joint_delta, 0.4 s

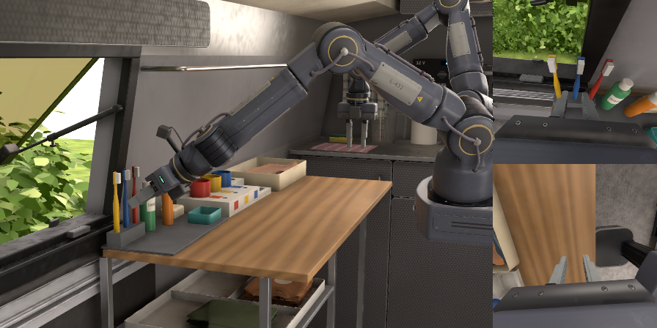R joints 28 16 26 113 -33 56 -74, 391 -283 982, 0 0 -100, -100 0 0, 30. L joints 20 51 -12 70 -93 -17 70, 719 443 930, 82 0 -58, 0 -100 0, 26. Torso joints 539. Base. Camera 6 1689 1239, 35 -92 -16, -94 -35 0

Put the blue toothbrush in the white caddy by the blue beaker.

L494541490448484497532500 B500500500
